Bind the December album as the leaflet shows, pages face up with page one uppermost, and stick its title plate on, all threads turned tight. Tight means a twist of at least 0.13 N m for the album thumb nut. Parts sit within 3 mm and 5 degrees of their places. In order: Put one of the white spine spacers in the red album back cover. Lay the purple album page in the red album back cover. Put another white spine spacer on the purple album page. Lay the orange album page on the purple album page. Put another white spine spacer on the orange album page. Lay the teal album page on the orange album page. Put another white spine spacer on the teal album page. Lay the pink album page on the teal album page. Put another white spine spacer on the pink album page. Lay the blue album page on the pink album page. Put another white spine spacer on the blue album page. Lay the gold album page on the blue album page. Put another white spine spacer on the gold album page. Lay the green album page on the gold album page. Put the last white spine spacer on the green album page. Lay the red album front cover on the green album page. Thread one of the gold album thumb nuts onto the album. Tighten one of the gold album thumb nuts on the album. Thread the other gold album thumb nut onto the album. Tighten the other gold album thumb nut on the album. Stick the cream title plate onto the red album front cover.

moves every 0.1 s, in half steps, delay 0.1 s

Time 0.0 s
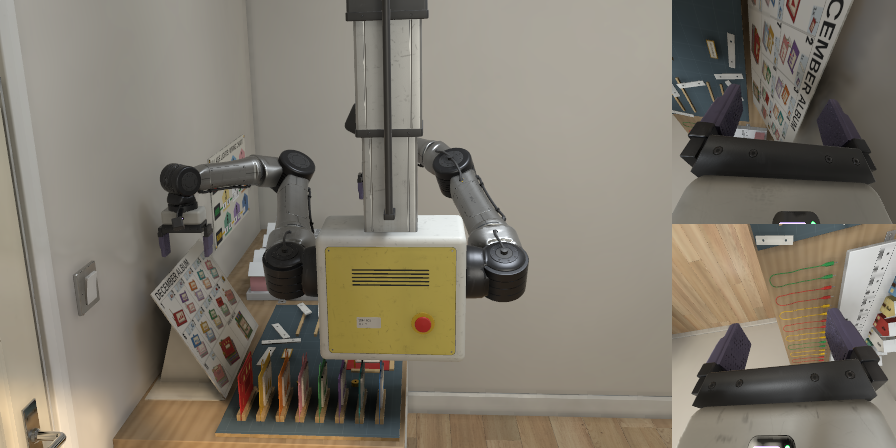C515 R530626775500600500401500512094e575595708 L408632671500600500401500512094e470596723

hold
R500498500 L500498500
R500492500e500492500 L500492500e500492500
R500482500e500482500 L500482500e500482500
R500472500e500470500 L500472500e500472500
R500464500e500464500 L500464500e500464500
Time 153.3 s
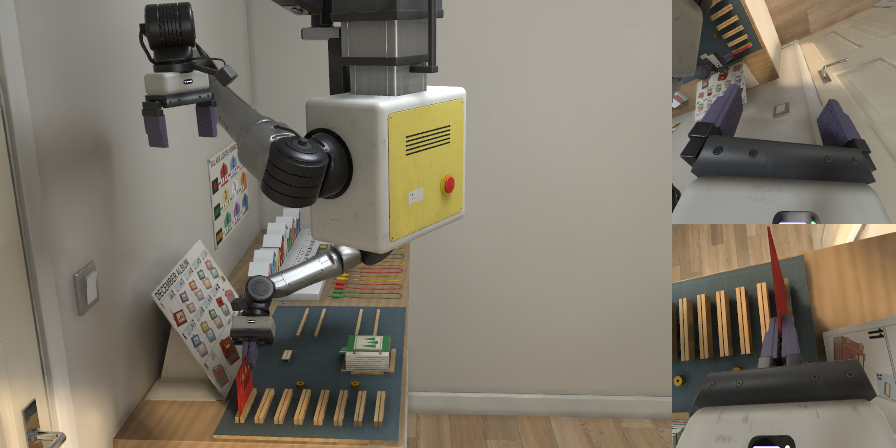C515 R445682632490564424401499512002e520635704 L436544551503600499437501422094e425520630

R511432597
R516434615499500498500
R523442615500500493500
R547462601500502474500e537456562
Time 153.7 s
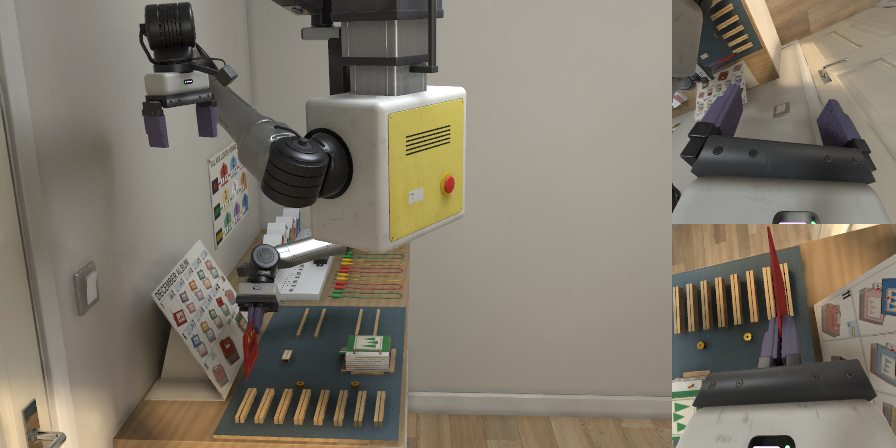C515 R448669653491565424401501512002e528627718 L436544552503600499437501422094e425520630

R570482581499506453500e538460552
R586502557500508441500
R591514539500508436500
R592520530501508433500
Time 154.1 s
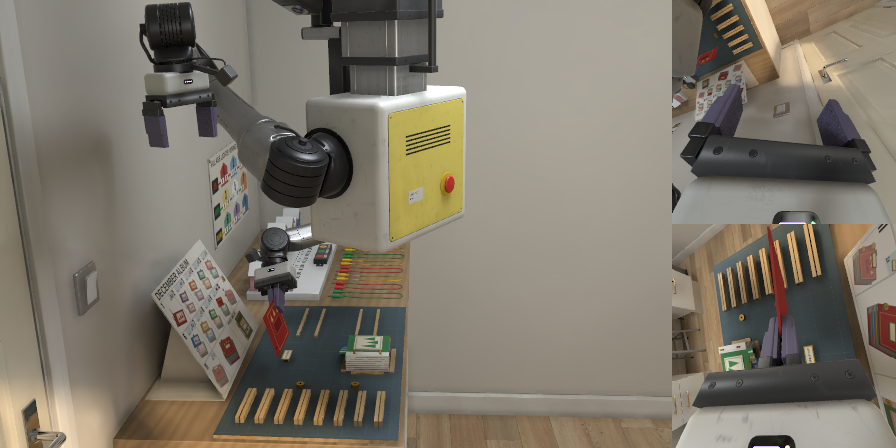C515 R465668667512564424409537517002e535620727 L436544552503600499437501422094e425520630

R590520531501508433500
R589520529502508435500
R589520529502508435500
R589518529502508435500
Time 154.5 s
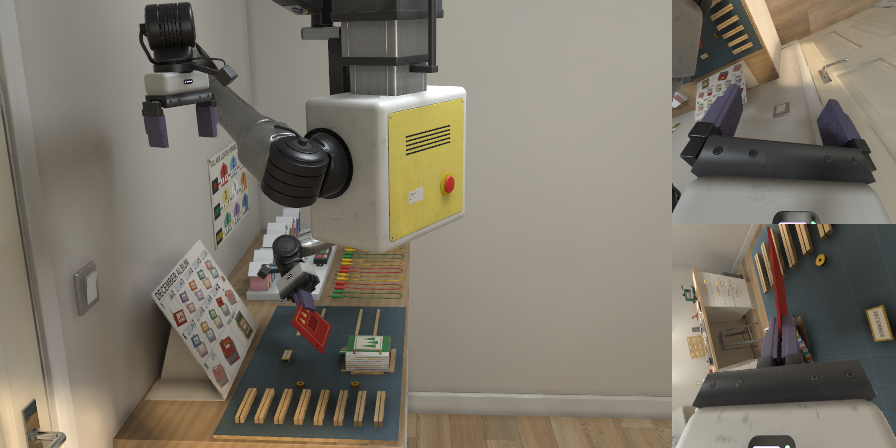C515 R483672673535554423436573523002e541619729 L436544552503600499437501422094e425520630

R589516529501508433500
R587516530501508433500
R586518528502508435500
R579524528502508440500
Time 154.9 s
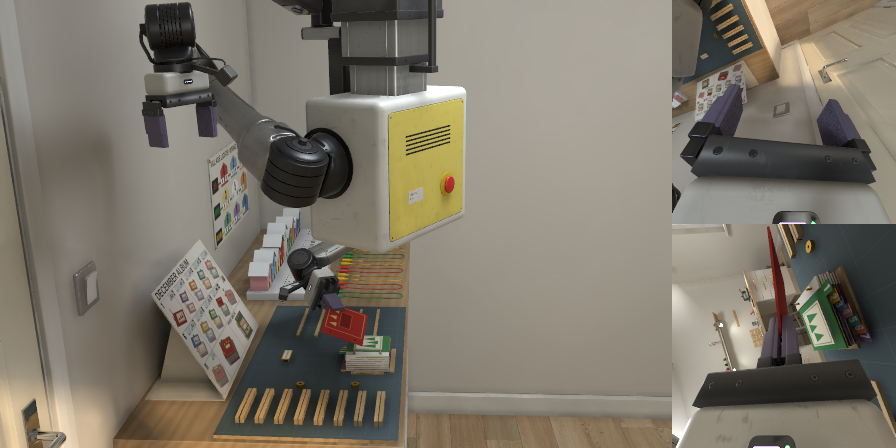C515 R501675679551534421478594526002e547619730 L436544552503600499437501422094e425520630

R570532525502506447500
R545540514500504467500
R518542505
R502528499e486508492
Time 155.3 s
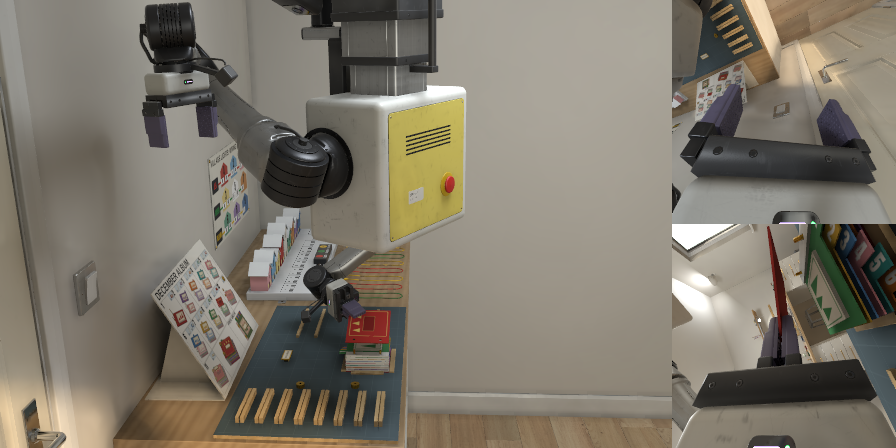C515 R511683682555521419504596527002e549622728 L436544552503600499437501422094e425520630

hold
R498500501
hold
R500502500
R498506501
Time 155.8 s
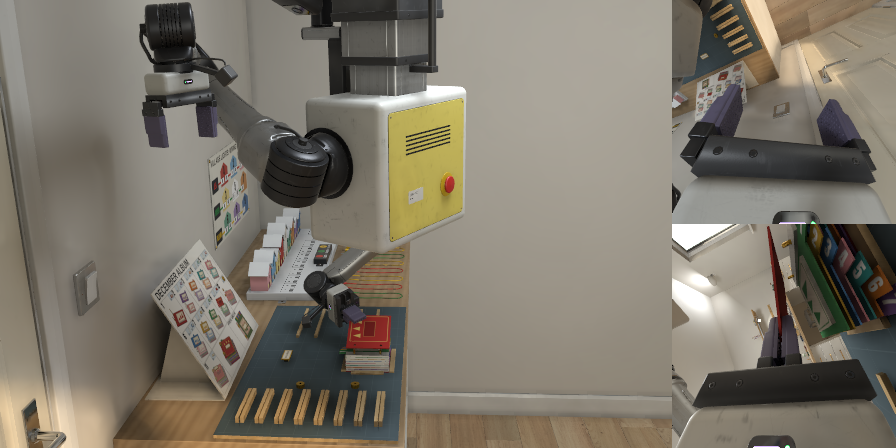C515 R511684682555521419503596527002e548622728 L436544551503600499437501422094e425520630

R496510500
R496512500
R498512501
R501510502
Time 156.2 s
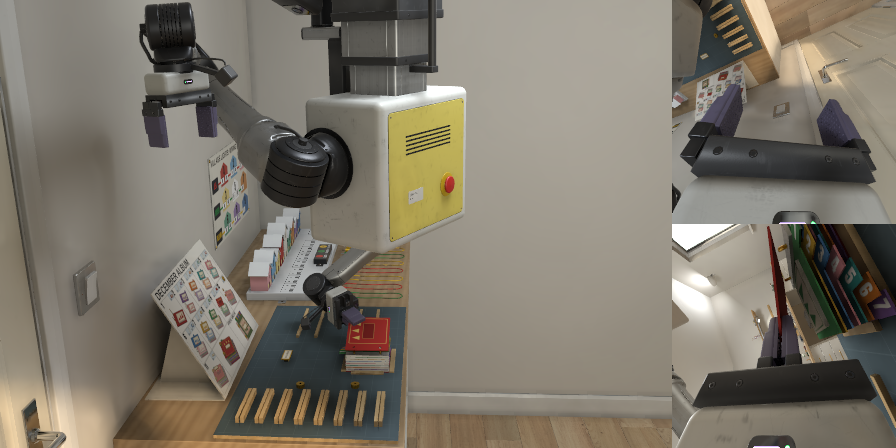C515 R510686682555521419503596527002e546623726 L436544551503600499437501422094e425520630

R500510500
R500510500
R500506500
hold
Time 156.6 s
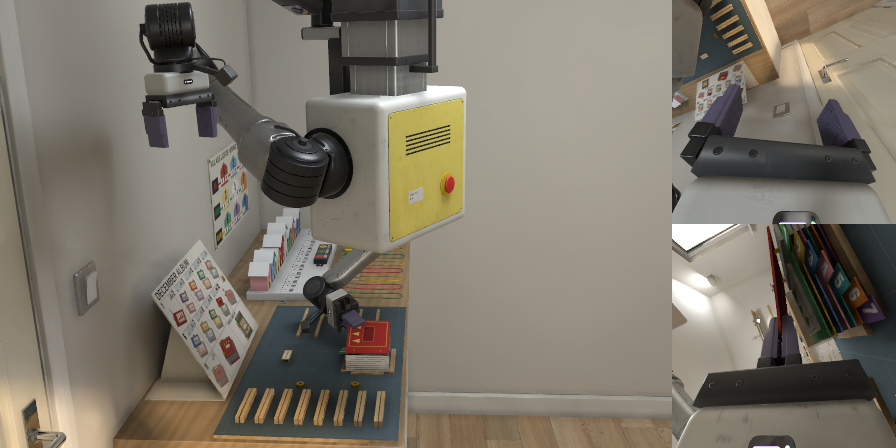C515 R510688682555521419503596527002e546624726 L436544551503600499437501422094e425520630

R500502500
hold
hold
R500498500500500500512
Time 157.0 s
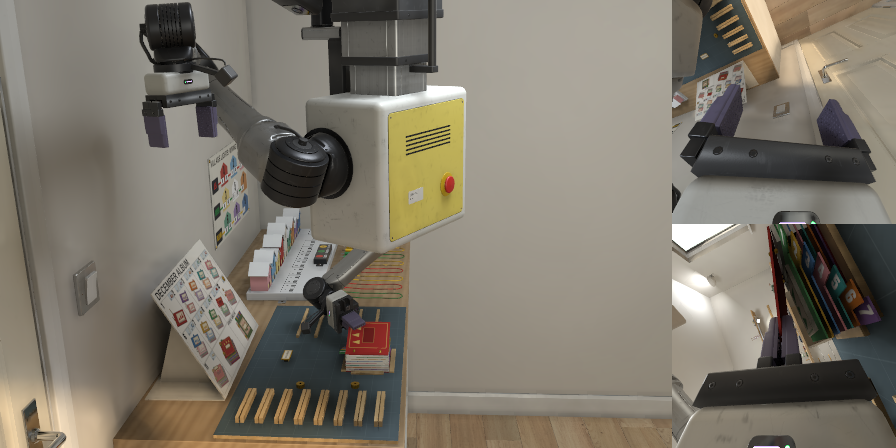C515 R510688682555521419503596527002e546624726 L436544552503600499437501422094e425520630

hold
hold
hold
hold
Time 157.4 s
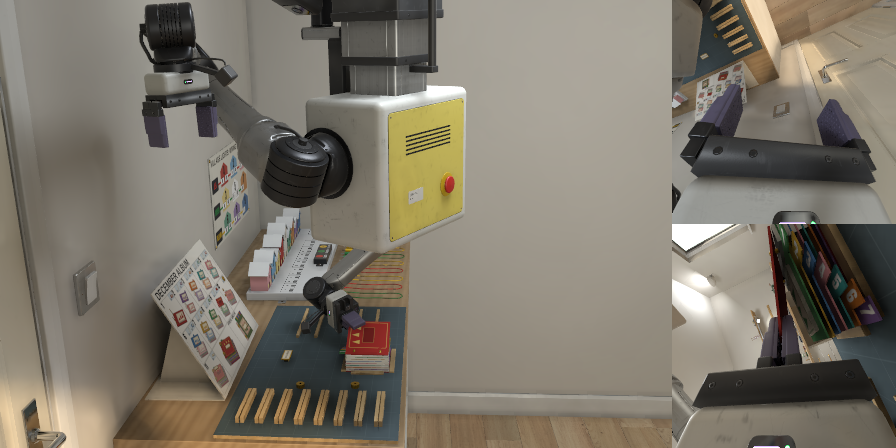C515 R510688682555521419503596527011e546624726 L436544552503600499437501422094e425520630

hold
R500500504500500500510
R498500523
R494500544
